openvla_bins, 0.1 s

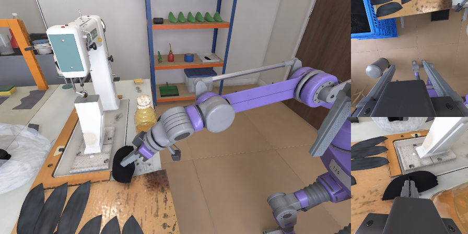R -159 141 582, -69 52 51, 20 -54 82, 3. L 231 75 248, -1 82 57, -17 -56 81, 80. Camera 1237, 1 -82 -57

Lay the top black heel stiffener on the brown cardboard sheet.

129 123 124 129 128 128 1 128 128 128 128 128 128 255
